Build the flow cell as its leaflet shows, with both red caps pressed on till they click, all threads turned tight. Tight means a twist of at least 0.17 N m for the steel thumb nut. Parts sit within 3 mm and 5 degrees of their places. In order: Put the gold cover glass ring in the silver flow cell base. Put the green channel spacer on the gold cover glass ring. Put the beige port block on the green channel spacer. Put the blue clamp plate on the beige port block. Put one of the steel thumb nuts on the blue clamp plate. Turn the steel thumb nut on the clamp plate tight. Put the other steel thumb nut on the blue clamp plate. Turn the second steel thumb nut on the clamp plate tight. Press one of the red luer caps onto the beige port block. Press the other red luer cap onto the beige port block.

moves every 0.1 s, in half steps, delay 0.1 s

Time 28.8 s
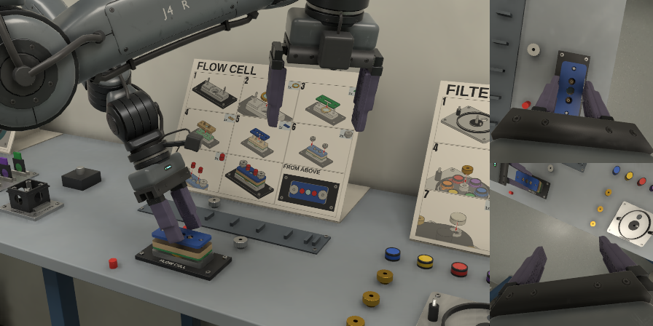C521 R520552418489598518599510506094e449523372 L473617471537591479450500413043e398512529

L500512500
L500510500
L500506500
hold
L500500500
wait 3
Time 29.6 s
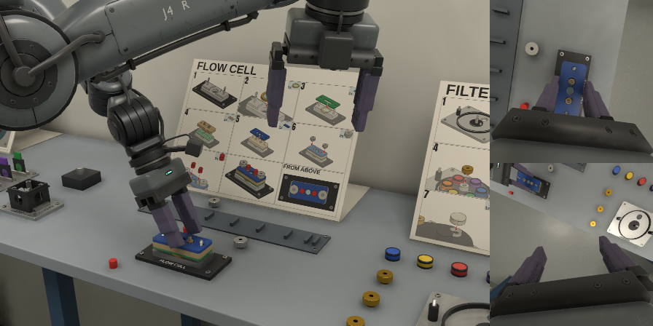C521 R520552418489598518599510506094e449523372 L473619471537591479450500413043e398512528

hold
hold
L500500500500500500510
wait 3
L500498500500498500500
L506482504496482508500
L516462508490462518489
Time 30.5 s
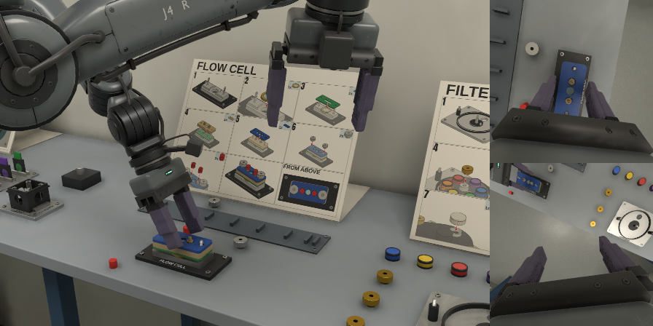C521 R520552418489598518599510506094e449523372 L473618471536591479452499412053e398512528

L528468514484436526500
L536488518482414532500
L538502518484404534500e506534424
L540508520488400534500e512536408
L538512518490400532500e522534404
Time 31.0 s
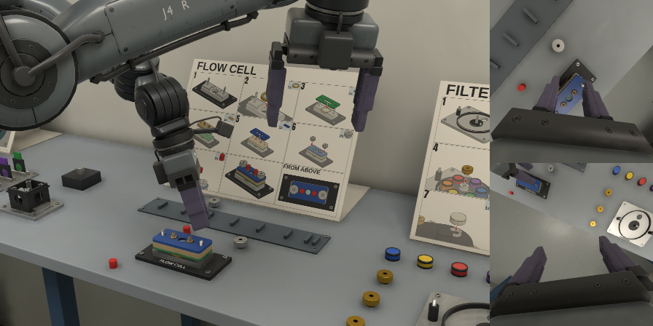C521 R520552418489598518599510506094e449523372 L481613475523596487525482405042e398518513

L540510520494398530500e534526408
L538510520500398528500e544518418
L538510518504400524500e554510430
L538514518506420518500
L534518518506444512500
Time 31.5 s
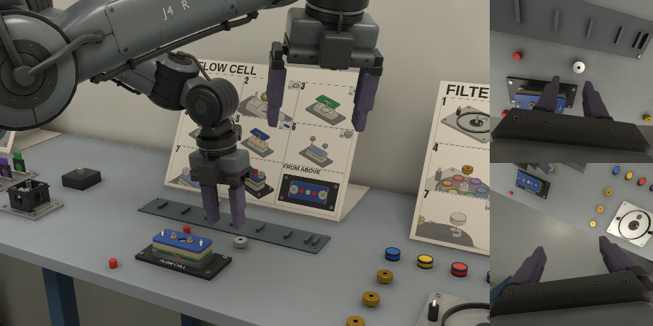C521 R520552418489598518599510506094e449523372 L492617480504600497594496466042e411523493

L522512514504470506500
L508504506
hold
hold
L502520500
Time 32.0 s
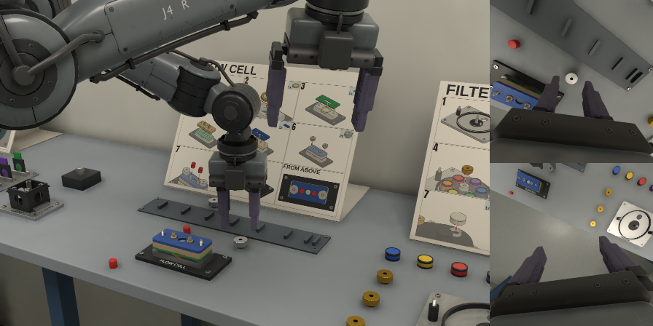C521 R520552418489598518599510506094e449523372 L495619482500600500599500485042e416522491

L500538500500500500477
L500538500
L500528500
L500516500
hold
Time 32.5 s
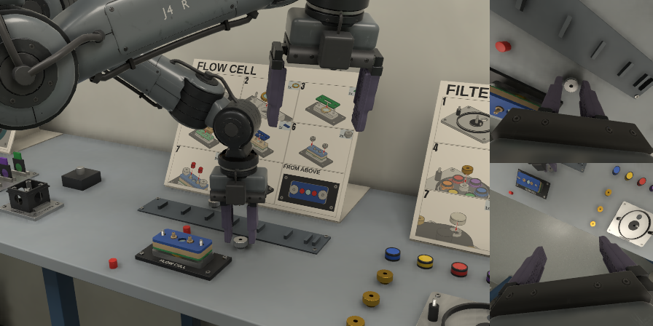C521 R520552418489598518599510506094e449523372 L495627482500600500599500485024e421522491

hold
hold
hold
L500472500
L498442498500494498500
L490432492500468500500
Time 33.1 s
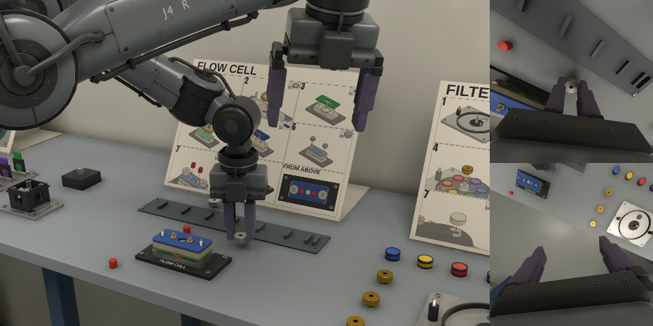C521 R520552418489598518599510506094e449523372 L495620482500600500599499487024e416522491

L480436482500436500500
L474456474500414500500
L470478474500406502500
L472492472500402502500e474500454
L472498472502402500500e480498452
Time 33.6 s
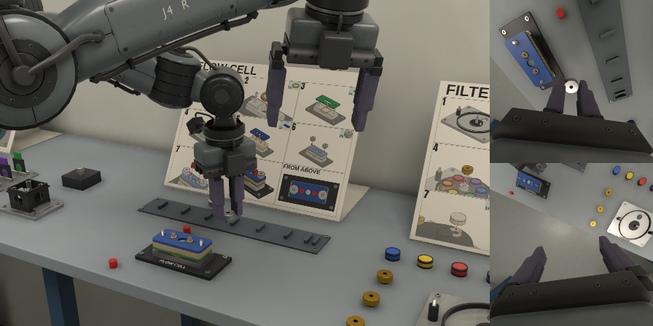C521 R520552418489598518599510506094e449523372 L489610476500600500580500560024e405523482

L470500472502402500500
L470502474500402500500
L472502474500404500500
L472504474500410502500e490490458
L480510482500428502500e492494480
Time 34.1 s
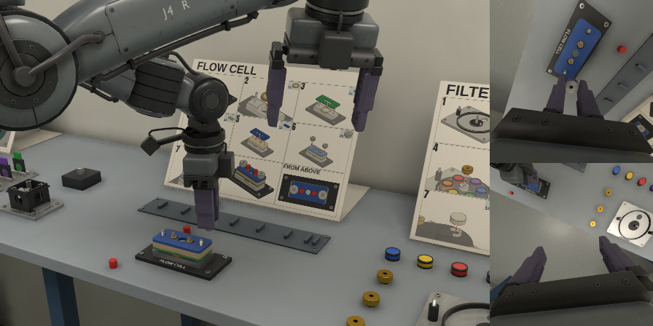C521 R520552418489598518599510506094e449523372 L481611468500600500502500600024e401521468

L486516490500452500500e494498494
L492512494500476500500e496500498
hold
hold
hold
hold
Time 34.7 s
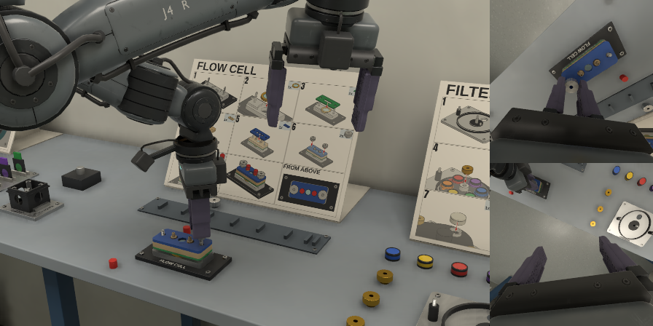C521 R520552418489598518599510506094e449523372 L479613467500600500479500598024e400521467

L502504502
L502506502
L502508500
L502508500e500502506
L500510500e498502512
L500508502e498502510
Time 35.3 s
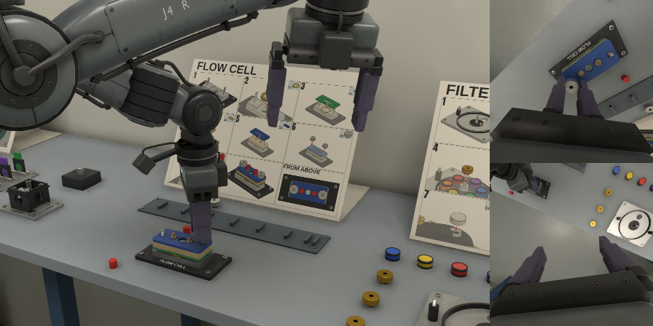C521 R520552418489598518599510506094e449523372 L479615467499600500479500598024e400521468

L500500500e500500498
hold
hold
hold
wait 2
L502492502
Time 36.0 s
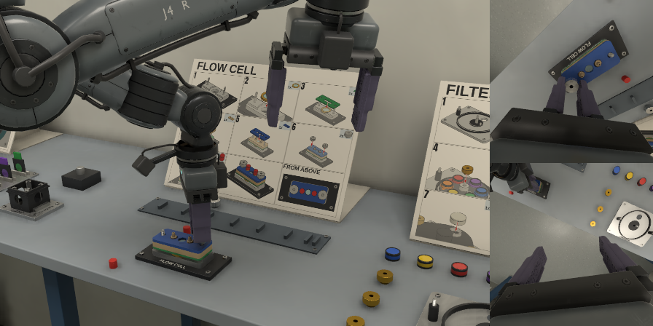C521 R520552418489598518599510506094e449523372 L479615467500600500479500598024e400521468

L502486502
L502484502
hold
hold
hold
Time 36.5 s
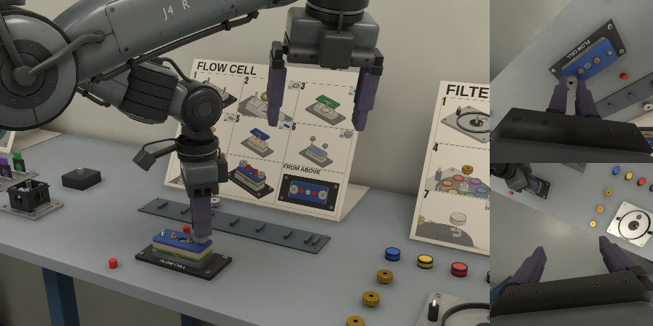C521 R520552418489598518599510506094e449523372 L479613467500600500479500598019e400521469

hold
hold
L500500500500500500514
hold
hold
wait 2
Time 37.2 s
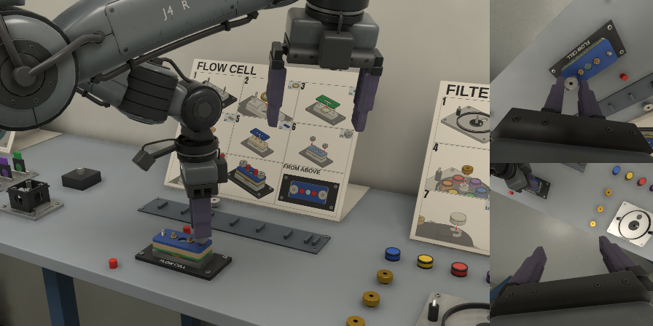C521 R520552418489598518599510506094e449523372 L479613467500600500479500598033e400521469

L500508500
L498518498500500500486
L498514498
hold
hold
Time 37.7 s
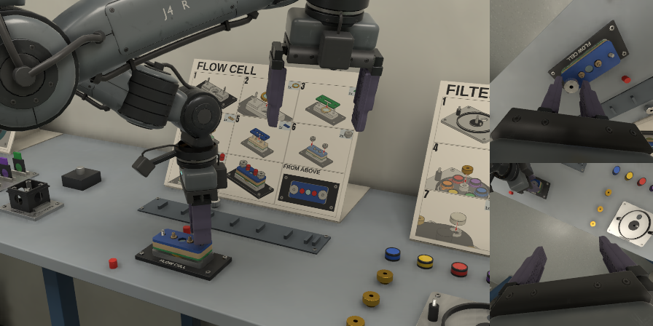C521 R520552418489598518599510506094e449523372 L479616467500600500479500598033e400521468

hold
hold
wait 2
L500500500500550500500
L500500500500600500500
L500500500500618498500
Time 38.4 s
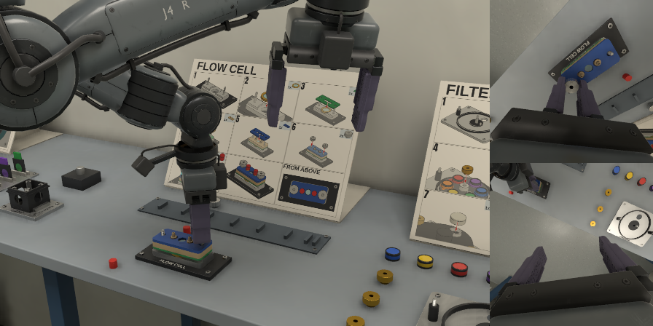C521 R520552418489598518599510506094e449523372 L479616467500600500505500600024e399522474

L500500500500618500500
L500500500502620500500
L500500500502620500500
L500500500500620500500
L500500500500620500500
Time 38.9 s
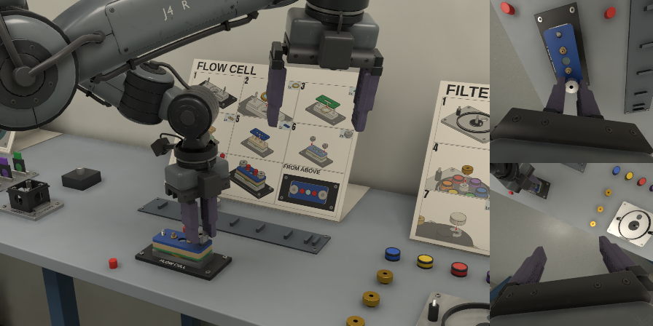C521 R520552418489598518599510506094e449523372 L479616467500600500592500540024e400523491

L500500500500620498500
L500500500500620498500e530494550
L500500500500620500500
L500500500502618500500
L500500500500618498500
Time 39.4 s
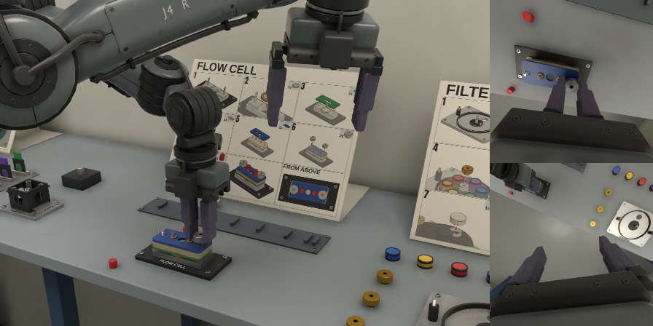C521 R520552418489598518599510506094e449523372 L479616467500600500575500434024e410521505

L502500500500620500500e552486548
L502500500500620500500
L502500500500618500500
L502500500500618498500e558474536
L502500500500618498500
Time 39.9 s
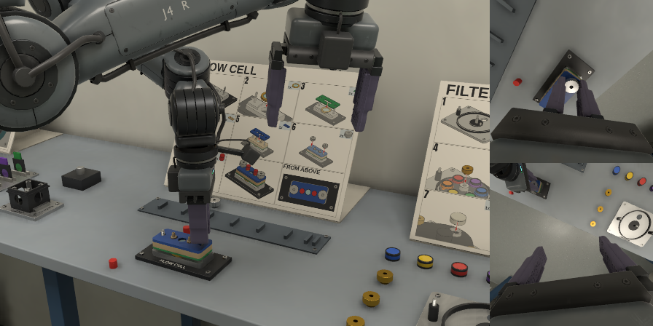C521 R520552418489598518599510506094e449523372 L479616467500600500474500404024e425516516

L502500500500618500500
L502502500500618500500
L500502500500618500500e554472516
L500500500500614500510
L500502500500598500509
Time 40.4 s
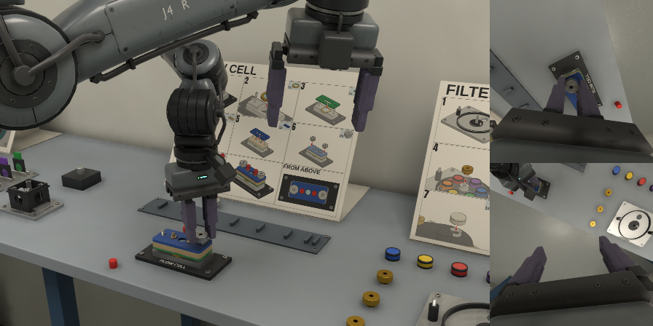C521 R520552418489598518599510506094e449523372 L479616467500600500402500481024e441508522

L500500498500580500500
L502500496500570498500e570458498
L502500498500554498500e580450494
L504498504500530500500e554464492
L496500502500482502500e524482494
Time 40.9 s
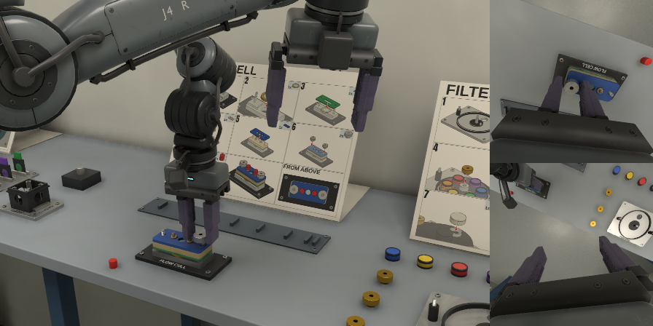C521 R520552418489598518599510506094e449523372 L479616467501600500411501546033e456498521

L498500498500426502500
L502500498500392500500
L498500500500382500500
L498500500500382500500
L502500500500382500500
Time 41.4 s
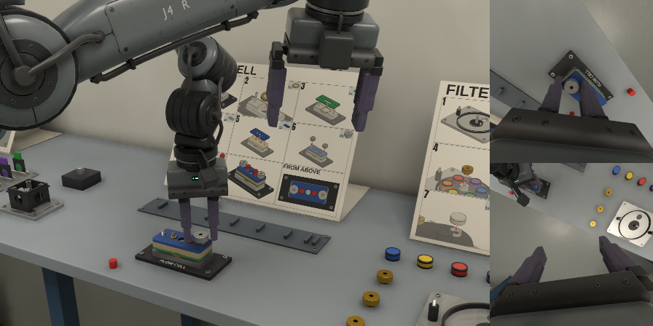C521 R520552418489598518599510506094e449523372 L479616467500600500405500468033e448504522

L500500500500382500500
L500500502500382500500
L500500500500382500500
L500500500502382500500
L500500498502382500500e440532480
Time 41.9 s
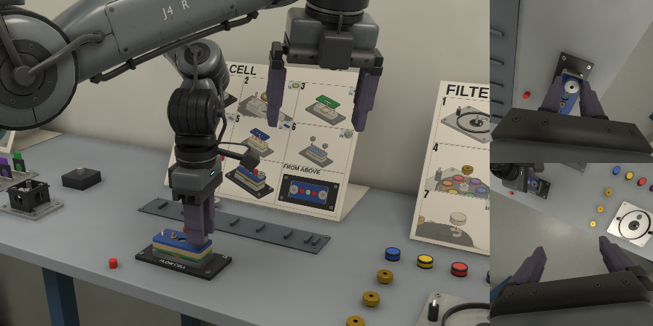C521 R520552418489598518599510506094e449523372 L479616467499600500487500401033e434512520

L500500498500382498500
L500500500500382498500
L500500502500384500500
L502500500500384500500
L500500498500384500500e440520454
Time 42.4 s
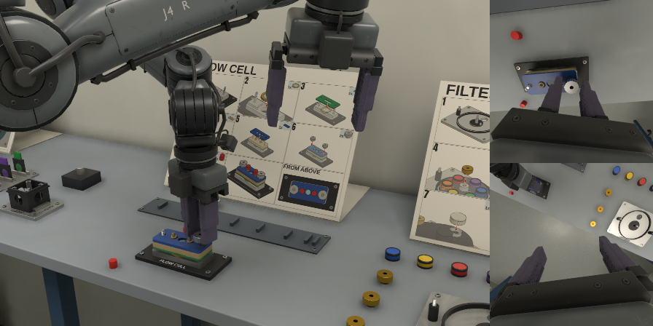C521 R520552418489598518599510506094e449523372 L479616467500600500584500445033e418519512

L500500498502382500500
L500500500502382500500
L502500500500384498500
L500500500500384498500
L500500498500384500500
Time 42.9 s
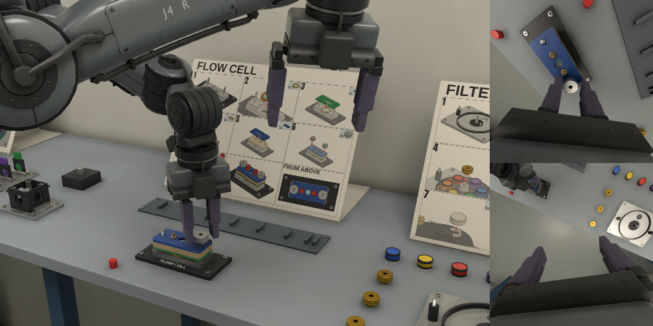C521 R520552418489598518599510506094e449523372 L479616467500600500585500552033e404522498

L502498498500384500486
L500498500502384500500
L500500500502384500500
L500500500502410500500
L500500500500452500500
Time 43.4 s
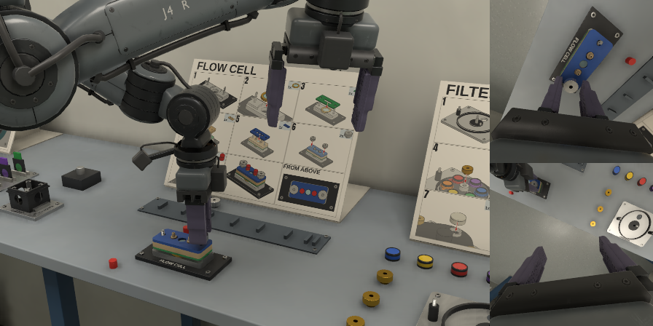C521 R520552418489598518599510506094e449523372 L479616467500600500493500600030e399523485

L502500500500514500500
L502500500500576500500
L502500500500610498500
L502500500500620498500
L502500500500622500500
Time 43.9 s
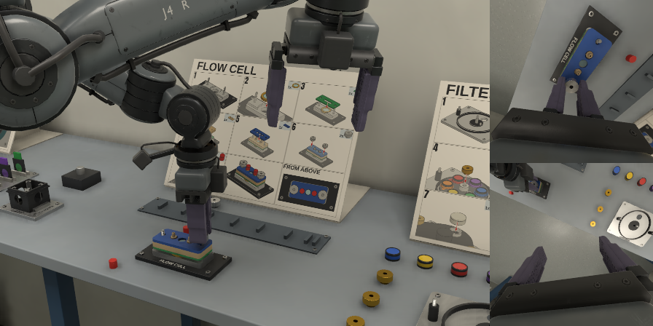C521 R520552418489598518599510506094e449523372 L479616467500600500539500592024e401523493

L502500500502622500500
L502500500500620498500
L502500500500620498500
L502500500500620498500
L502500500500622500500
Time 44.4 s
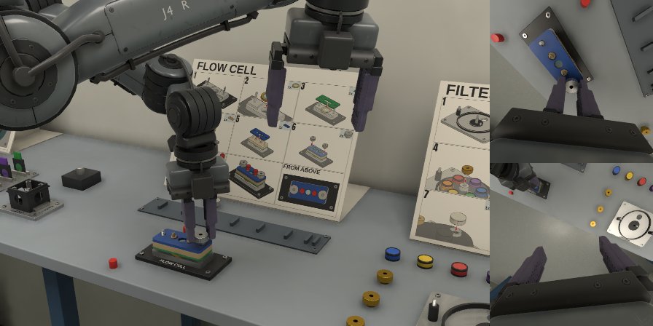C521 R520552418489598518599510506094e449523372 L479616467500600500600500505024e412521507

L502500500500622498500e554482544
L500500500500622498500
L500500500500620498500
L500500500500620500500
L500500500500620500500
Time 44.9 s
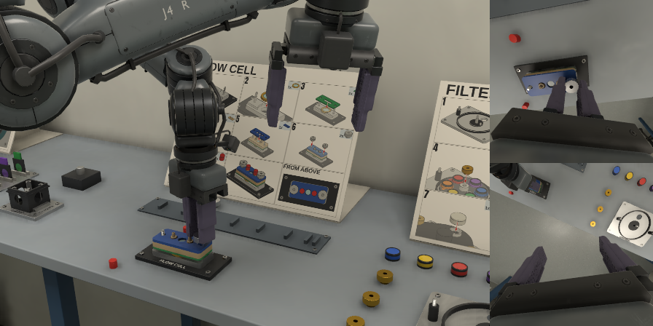C521 R520552418489598518599510506094e449523372 L479616467500600500548500412023e428514518

L500500500500620500500
L500500500500620500500
L500500500500618500500
L500500500500618500500e548472508
L500500500500618500500
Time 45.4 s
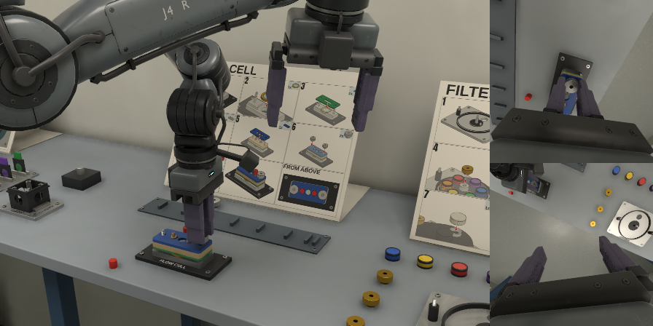C521 R520552418489598518599510506094e449523372 L479616467500600500441500419023e444506522

L500500500500618500500
L500500500500616500510
L500500500500618500500
L500500500500618500500
L500500500500590500500
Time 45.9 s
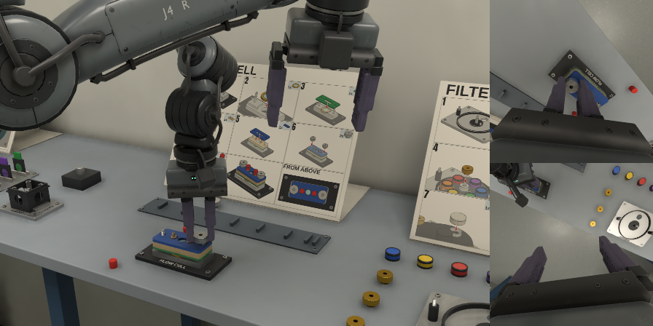C521 R520552418489598518599510506094e449523372 L479616467500600500402500518034e458497521

L502500500500548500500
L500500500500518500500
hold
hold
L500500500500490500500
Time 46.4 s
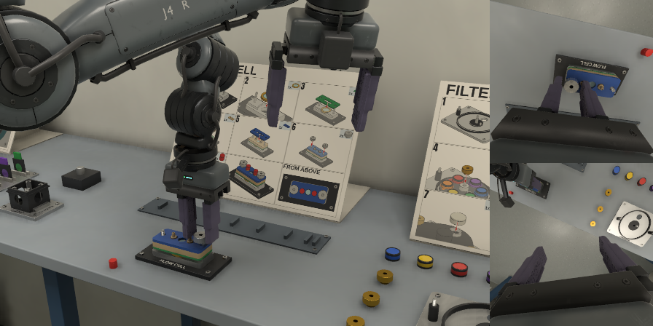C521 R520552418489598518599510506094e449523372 L479616467500600500413500550033e461495520

L500500500500450500500
L500500500500406500500
L498500500500386500500
L500500500500382500500
L500500500500382500500
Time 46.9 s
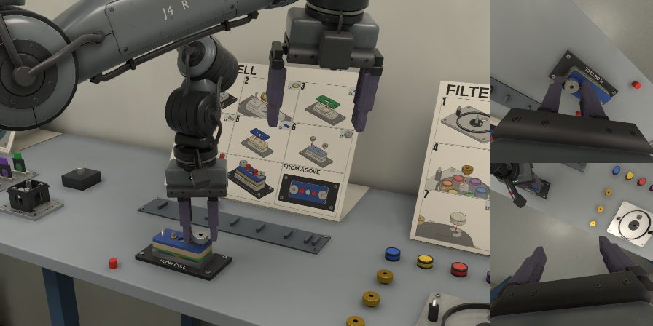C521 R520552418489598518599510506094e449523372 L479616467500600500402500482033e451502522

L500500500500382500500
L500500500500382500500
L500502500500382500500
L500502500500382500500
L500500500500382500500
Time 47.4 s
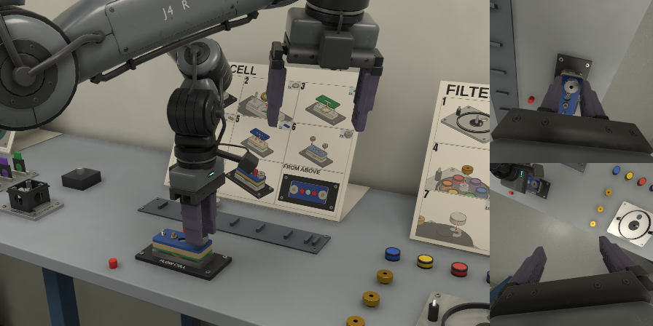C521 R520552418489598518599510506094e449523372 L479616467500600500474500403033e437510521

L500498500500382500500e438530482
L500500500502382500500
L500502498502382500500
L502500500500384498500
L500498500500384498500
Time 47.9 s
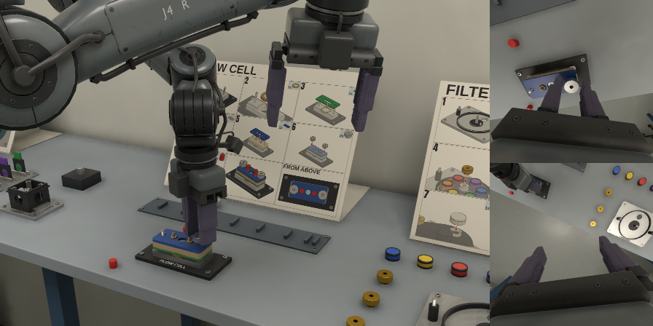C521 R520552418489598518599510506094e449523372 L479616467500600500576500435033e421517514

L500500500500382500500
L500500498500382500500e442520452
L500500500502384500500
L500500500502384500500
L502498498500384498500
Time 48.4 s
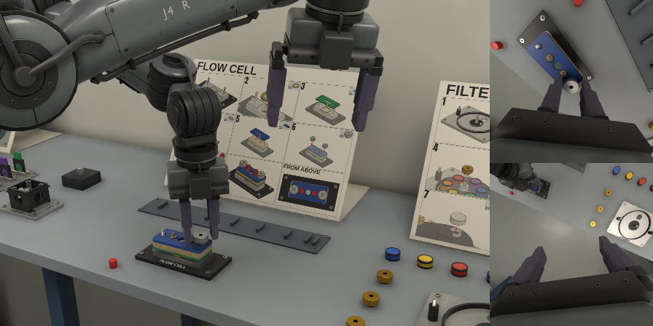C521 R520552418489598518599511506094e449523372 L479616467499600500592501540033e407522501

L500500500500384498500
L500500500500384500485
L502500500500384500500
L502500500502390500500
L500500500502426500500
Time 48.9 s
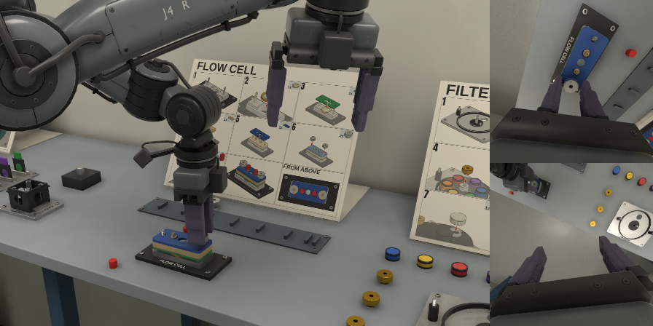C521 R520552418489598518599510506094e449523372 L479616467500600499505501600024e399523487

L500500500502476500500
L500500500500540500500
L500500500500594500500
L500500500500616500500
L500500500500620500500
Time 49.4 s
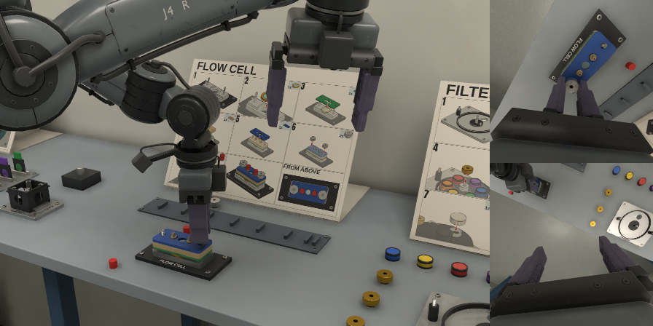C521 R520552418489598518599510506094e449523372 L479616467500600500526500596024e401523493

L500500500500622498500
L500500500500622498500
L502500500502620500500
L502500500502620500500
L502500500500622498500
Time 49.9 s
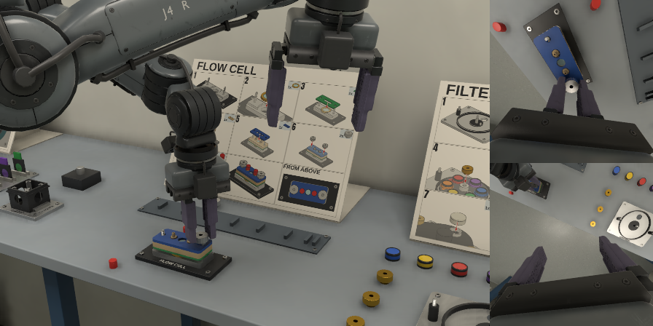C521 R520552418489598518599510506094e449523372 L479616467499600500598501519024e412521507

L500500500500622498500
L500500500500620500500
L500500500500620500500e556476536
L502500500500622500500
L502500500500622500500
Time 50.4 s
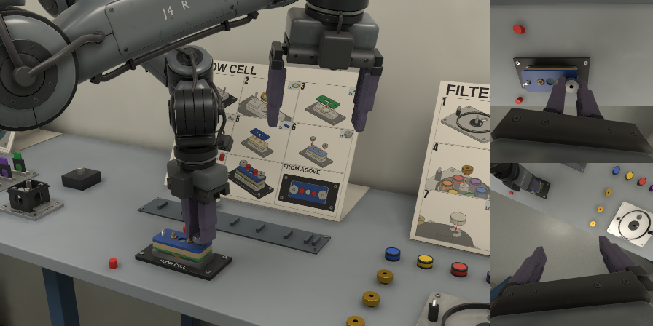C521 R520552418489598518599510506094e449523372 L479616467500600500559500419024e428515517

L500500500500620500500
L500500500500618500500
L500500500500620500500
L500500500500620500500
L500500500500618500500e548470506
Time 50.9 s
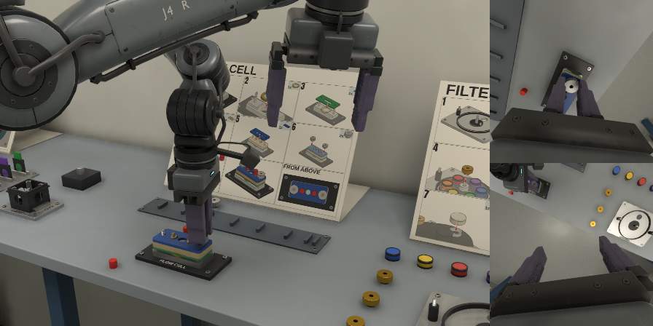C521 R520552418489598518599510506094e449523372 L479616467500600500452500412024e444506522

L500500500500618500500
L500500500500618500500
L500500500500618500510
L500500500500618500509
L500500500500612500500
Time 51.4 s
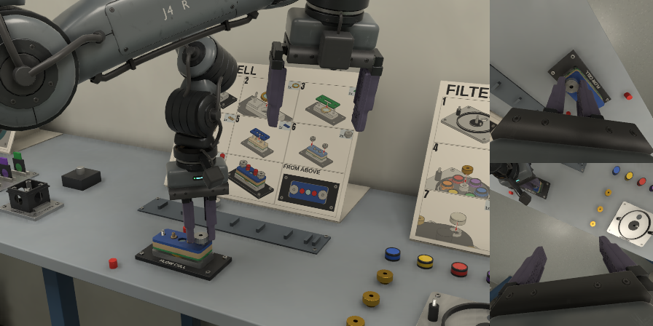C521 R520552418489598518599510506094e449523372 L479616467500600500400500504024e458497521

L500500500500574500500
L500500500500526500500e518488492
L500498500500460500500
L500498500500408500500
L498502500500390500500
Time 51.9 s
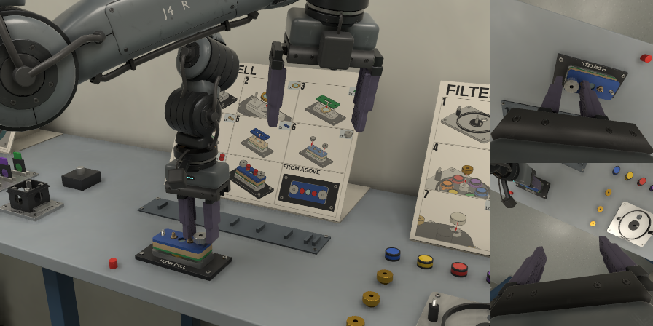C521 R520552418489598518599510506094e449523372 L479616467500600500403500525033e459496521

L500502500500390500500
L502500500500388500500
L500500502500386500500e444536504
L500500500500382500500
L498500500500382500500
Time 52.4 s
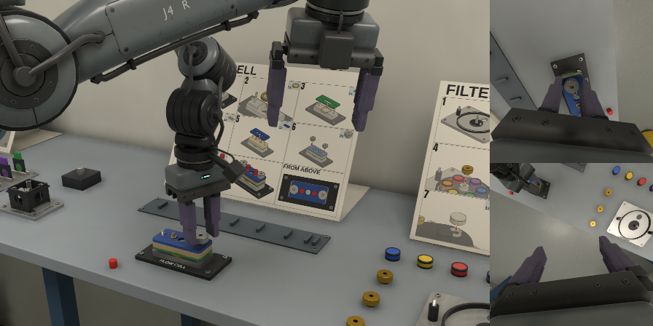C521 R520552418489598518599510506094e449523372 L479616467500600500432500427033e445505522

L502500500500384500500
L500500500500382500500
L500500500500382500500
L500500500500382500500
L500500498500382500500e440530474
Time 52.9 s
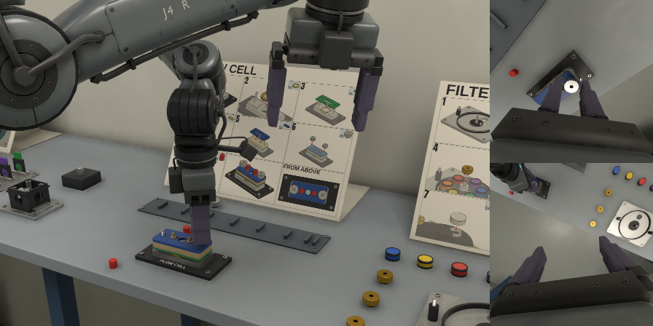C521 R520552418489598518599510506094e449523372 L479616467500600500536500407033e430513519

L500500498502384500500
L500500500502384500500
L502500500500382498500
L500500500500382498500
L500500500500384500500
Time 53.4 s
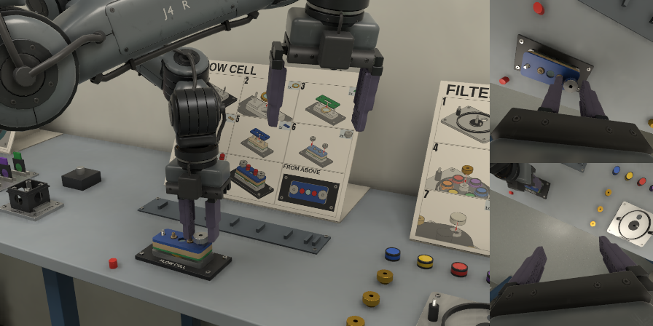C521 R520552418489598518599510506094e449523372 L479616467500600500600500492033e414520509

L502500500500384500500
L500500498500384500500
L500500498500384500500
L500500500502382500486
L500498500502382500500
